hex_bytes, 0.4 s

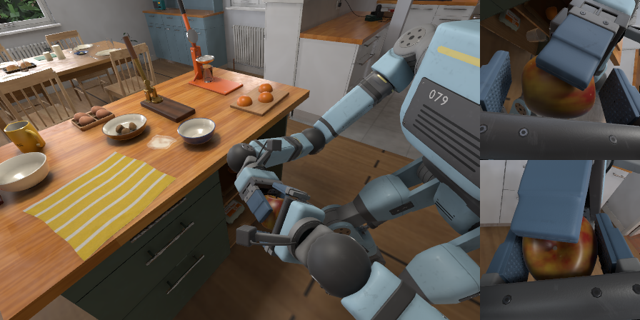R 55 380 280, 40 8 -91, -74 -56 -37, 67. L 51 379 278, -36 45 82, 36 -74 57, 94. Camera 894, -3 65 76, 100 5 0

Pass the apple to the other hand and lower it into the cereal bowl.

8008008018008008006428057FD8057FA8007FA6CF
